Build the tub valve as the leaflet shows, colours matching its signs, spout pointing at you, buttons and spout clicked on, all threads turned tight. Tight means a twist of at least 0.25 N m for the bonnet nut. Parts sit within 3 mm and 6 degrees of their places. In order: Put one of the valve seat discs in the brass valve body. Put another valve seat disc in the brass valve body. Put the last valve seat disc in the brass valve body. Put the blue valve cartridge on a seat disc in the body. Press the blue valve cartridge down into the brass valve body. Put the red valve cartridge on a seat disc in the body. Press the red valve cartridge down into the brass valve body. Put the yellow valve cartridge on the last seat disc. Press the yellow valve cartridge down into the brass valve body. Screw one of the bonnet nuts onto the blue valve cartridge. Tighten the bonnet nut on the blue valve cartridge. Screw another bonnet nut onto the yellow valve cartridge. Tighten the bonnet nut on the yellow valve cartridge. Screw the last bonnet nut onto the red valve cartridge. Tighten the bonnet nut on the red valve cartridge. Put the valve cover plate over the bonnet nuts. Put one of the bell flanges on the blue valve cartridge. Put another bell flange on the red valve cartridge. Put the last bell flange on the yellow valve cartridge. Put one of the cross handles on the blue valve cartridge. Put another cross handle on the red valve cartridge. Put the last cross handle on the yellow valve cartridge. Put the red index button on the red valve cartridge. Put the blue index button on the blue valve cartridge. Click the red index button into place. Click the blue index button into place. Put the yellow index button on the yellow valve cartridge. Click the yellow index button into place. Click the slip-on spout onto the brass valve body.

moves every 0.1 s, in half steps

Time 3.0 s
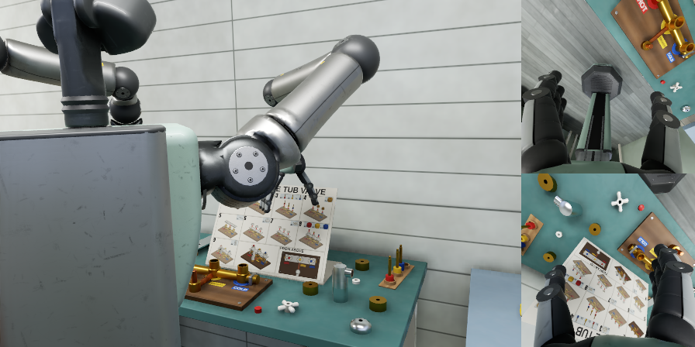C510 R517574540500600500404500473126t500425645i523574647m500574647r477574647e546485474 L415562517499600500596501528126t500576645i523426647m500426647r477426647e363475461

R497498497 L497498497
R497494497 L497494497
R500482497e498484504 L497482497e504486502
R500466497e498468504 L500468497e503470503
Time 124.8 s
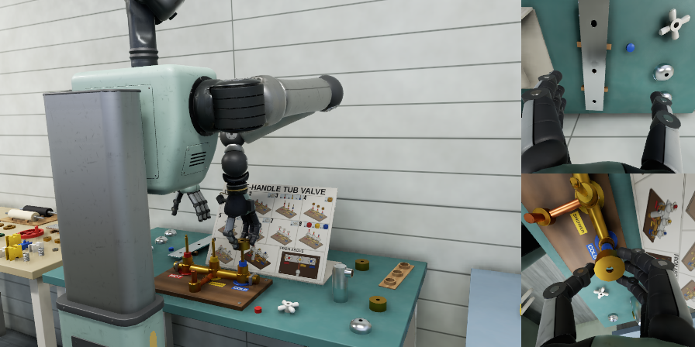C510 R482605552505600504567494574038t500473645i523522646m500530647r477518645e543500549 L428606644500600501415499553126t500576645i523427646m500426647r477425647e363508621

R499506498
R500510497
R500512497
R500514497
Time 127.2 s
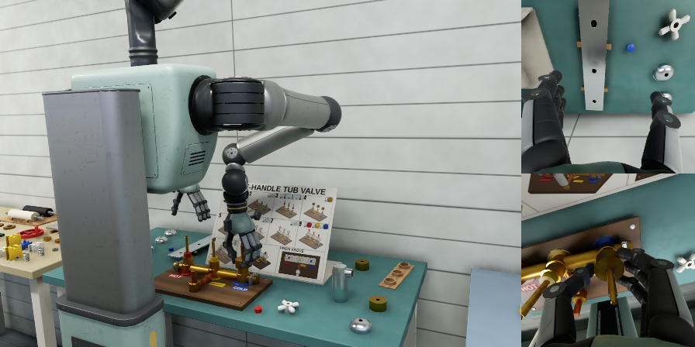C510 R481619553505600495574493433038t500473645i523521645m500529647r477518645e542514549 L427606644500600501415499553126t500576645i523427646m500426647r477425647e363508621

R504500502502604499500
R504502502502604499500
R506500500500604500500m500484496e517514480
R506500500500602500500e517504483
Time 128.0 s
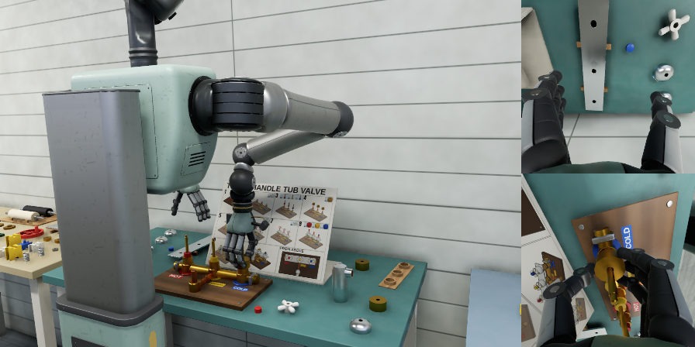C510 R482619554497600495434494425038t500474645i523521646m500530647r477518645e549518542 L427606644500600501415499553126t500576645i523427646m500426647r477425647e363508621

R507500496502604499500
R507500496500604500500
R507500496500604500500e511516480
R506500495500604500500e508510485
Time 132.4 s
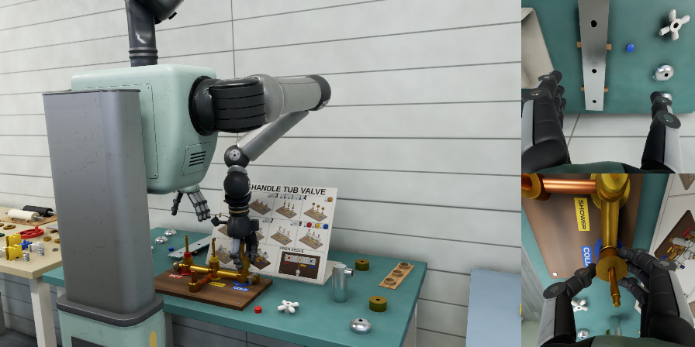C510 R482620552504600505537494593037t500476643i523523645m500531647r477515643e535499554 L427606644500600501415499553126t500576645i523427646m500426647r477425647e363508621

Rt500527489i500487497m500475493r500496500
R501498502500508500500t500524490i500488497m500477494r500498500
R500498500500546500500t500523491i500490497m500478494r500499500
R498498501500588500500t500521492i500491498m500480495r500500501
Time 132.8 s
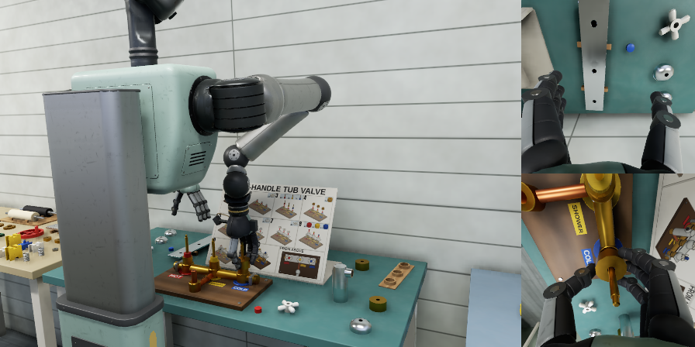C510 R482620552504600504556494582037t500476643i523523645m500531647r477515644e535500554 L427606644500600501415499553126t500576645i523427646m500426647r477425647e363508621

R498498501500608500500t500519493i500492498r500501500
R500498503500614500500t500518494m500481496
R500500503502614499500i500493498m500482496r500501500e503516497 Le504504502
R503498503500614497500t500517495
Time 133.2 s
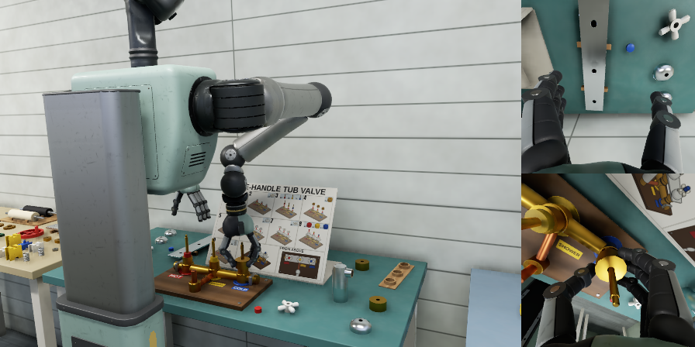C510 R481620553506600500599494515038t500475644i523523646m500531647r477516644e536504554 L427606644500600501415499553126t500576645i523427646m500426647r477425647e363508621

R503498503499614498500i500494499m500483496r500501501
R503500503500612500500t500517495
R505500503502612499500t500516495i500495499
R507500502500616497500t500515495m500484496e519516486
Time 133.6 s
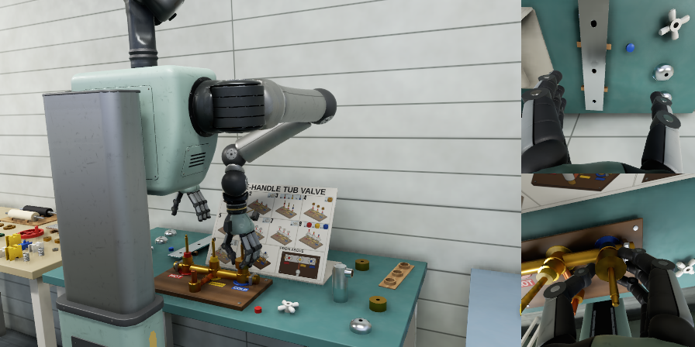C510 R481620553504600496578494438038t500475644i523523646m500530647r477517645e539508552 L427606644500600501415499553126t500576645i523427646m500426647r477425647e363508621

R507500502500612497500t500514496i500496499m500485497r500501500
R508500501500614497500t500513496
R508500501499616498500
R509500498499614498500i500497499m500485497e523518478
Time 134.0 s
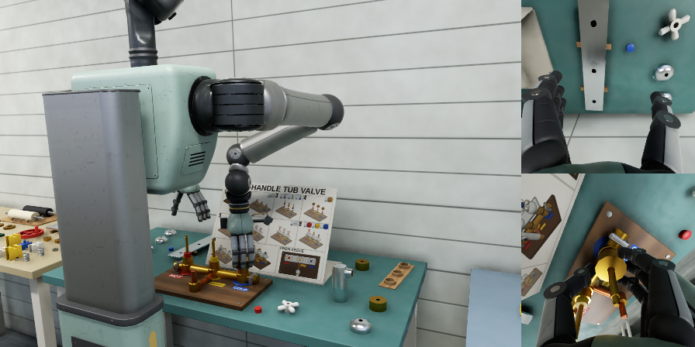C510 R481620554501600494507494400038t500475644i523523646m500531647r477518645e543513548 L427606644500600501415499553126t500576645i523427646m500426647r477425647e363508621

R509500498500612497500t500512497e527514476
R509500495499614498500e523516475
R509500495500612500500
R508500493500612500500
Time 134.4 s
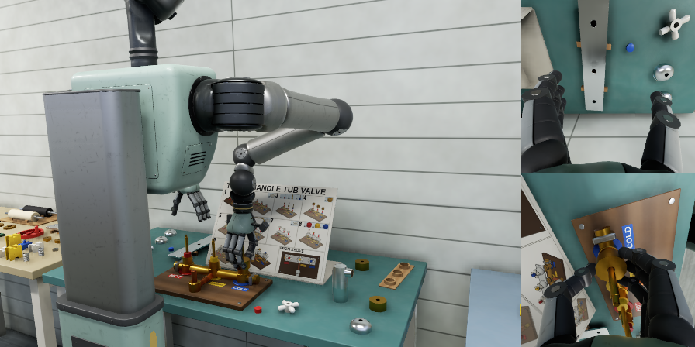C510 R482620554497600496432495427038t500475644i523524646m500531647r477518645e548516543 L427606644500600501415499553126t500576645i523427646m500426647r477425647e363508621

R508500493499614498500
R506500492499614498500t500510497m500486497
R505500493499612498500r500501500e516514481
R503500492500612500500t500509497e508512485
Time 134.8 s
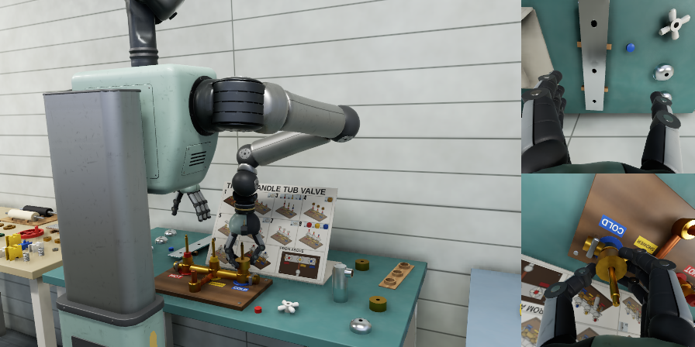C510 R483620554495600500400495500038t500475644i523524646m500531647r477519645e552520538 L427606644500600501415499553126t500576645i523427646m500426647r477425647e363508621

R503500492500612500500i500497499e508516485
R502500493500612500500e503514492
R500500494499608498500e497496508
R500500494500608500500t500508498m500489497e489492512
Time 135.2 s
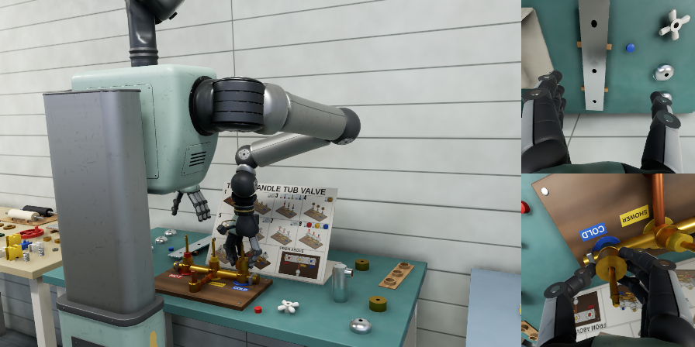C510 R483620553497600503433496574038t500475644i523524646m500531647r477519645e552522537 L427606644500600501415499553126t500576645i523427646m500426647r477425647e363508621

R499500496500610500500t500503499i500499500m500496499
R499498496500594500500t500499500i500501500m500501500e488496513
R502498499500518500500r500501500e492474515
R501500502500438500500t500499500i500501500m500501500r500502500
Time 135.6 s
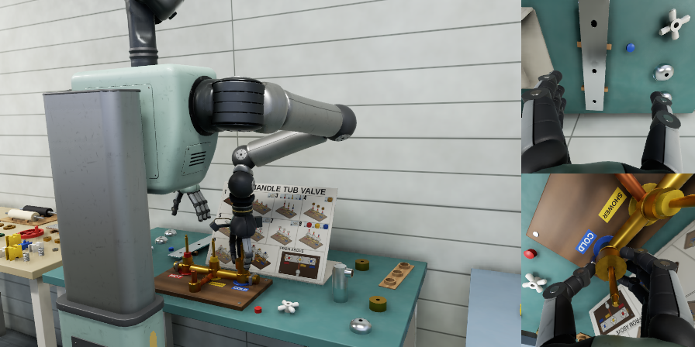C510 R483620553499600505464495593042t500473645i523526646m500533647r477520645e550520540 L427606644500600501415499553126t500576645i523427646m500426647r477425647e363508621

R501500502500398500500i500501500m500501500
R501498502501388502500t500498500i500503500m500503500r500504500
R501498502501390502500t500492500i500507500m500506500r500510501
R500498500500388500500t500487500i500509500m500507499r500513501
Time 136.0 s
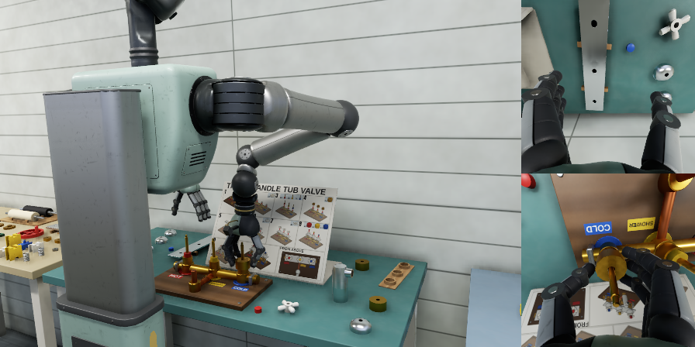C510 R483620553496600502407495537050t500469645i523530646m500537647r477526645e551517539 L428606644500600501415499553126t500576645i523427646m500426647r477425647e363508621

R498500501500390500500t500491500m500504499r500511501
R498500501498390501500m500501499r500507501e491480514
R498498501500390500500m500498500
R497498500500390500500m500497500
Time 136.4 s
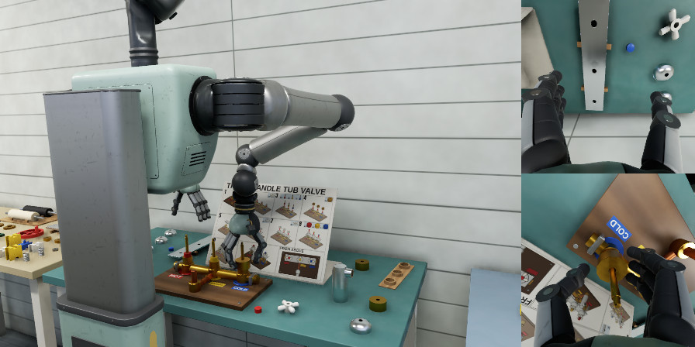C510 R483620554496600497410495457058t500463645i523535646m500538646r477535646e549513542 L427606644500600501415499553126t500576645i523427646m500426647r477425647e363508621

R494500500500392500500r500501500e478482524
R496498501501390502500
R496498498501390502500e476474524
R497498497500390500500
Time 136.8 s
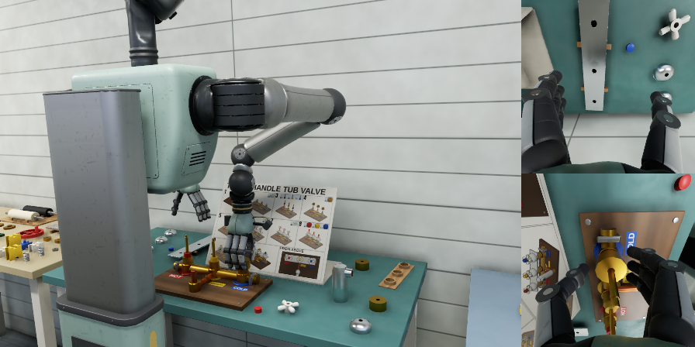C510 R482620554499600495470495405056t500462645i523535646m500537646r477536646e544508547 L427606644500600501415499553126t500576645i523427646m500426647r477425647e363508621

R496500495500388500500
R496500495500390500500
R498498494500390500500e471480522
R498498494500392500500
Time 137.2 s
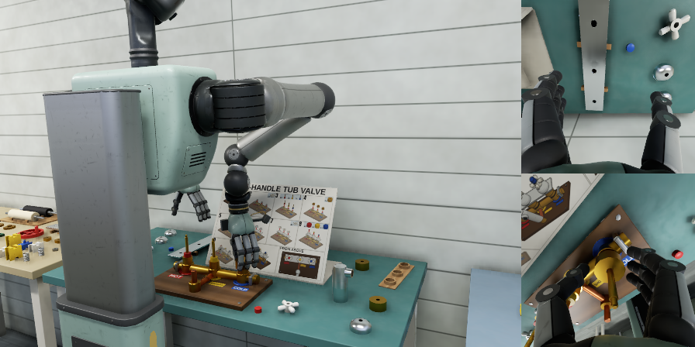C510 R482620554504600495550494414056t500462645i523535646m500537646r477536646e538504553 L427606644500600501415499553126t500576645i523427646m500426647r477425647e363508621

R498498494498392501500
R499498496500390503500e478476514
R502500493501390502500e488488508
R502500493501392502500t500502500i500499500m500498500r500498500e498498501
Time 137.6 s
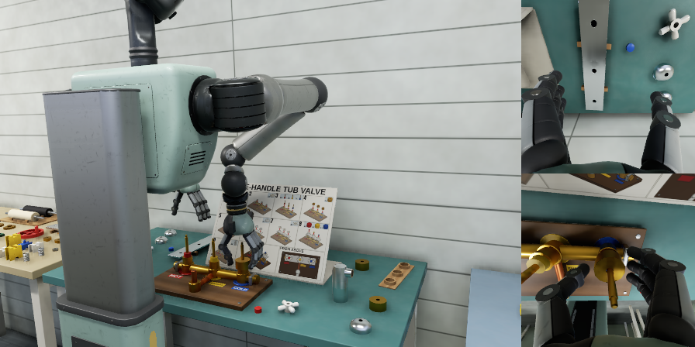C510 R481620553506600498597494478056t500462645i523535646m500536646r477536646e533500556 L427606644500600501415499553126t500576645i523427646m500426647r477425647e363508621

R502500493500390500500t500505500i500495500m500495500r500495500e509514495
R503498495500390500500t500508500i500492500m500492500r500492500
R503498495500388500500t500511500i500489500m500489500r500489500e519516489
R503498495500390500500t500504500i500498500m500498500r500498500
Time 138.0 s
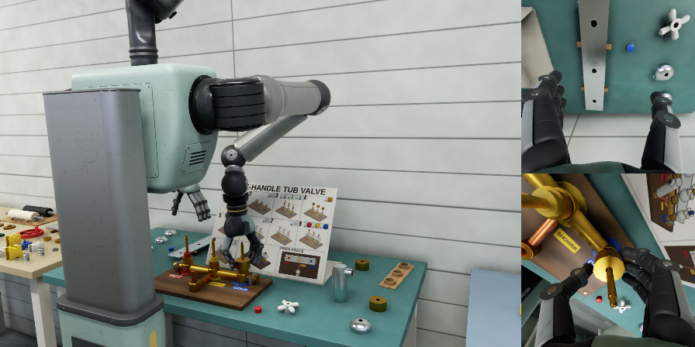C510 R482620553506600502582494556042t500470645i523527646m500530647r477527647e535502555 L427606644500600501415499553126t500576645i523427646m500426647r477425647e363508621

R503500495500388503500t500516496i500493499m500492498r500493498
R503500497501396502500t500527489i500488496m500484495r500487496
R502498499500436500500t500532485i500484495m500480494r500483495
R500498500500476500500t500528487i500488496r500489497
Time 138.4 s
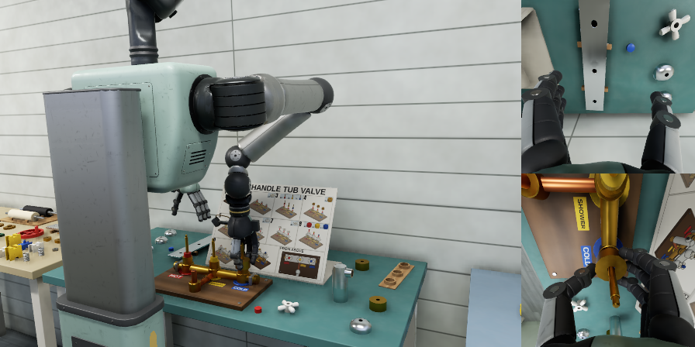C510 R483620552503600504536495593037t500476643i523524645m500531646r477514643e537501553 L428606644500600501415499553126t500576645i523427646m500426647r477425647e363508621

Rt500527488i500485496m500476493r500493498
Rt500525490m500476494r500498500
R498496501500510500500t500522492i500487497m500478495r500501501
R497498503500548500500t500520493i500488497m500479495r500503501
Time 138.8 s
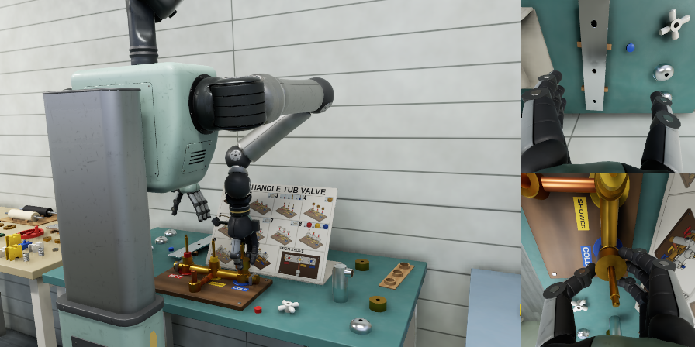C510 R483620552504600504542495591037t500476644i523523646m500530647r477513643e537501553 L427606644500600501415499553126t500576645i523427646m500426647r477425647e363508621

R496498501500588500500t500519493i500490497m500481495r500503501
R496498501500608500500t500518494i500491498m500482496r500503501
R497498503500612500500t500517495i500492498m500483496
R498498504502612499500t500516495e503516500
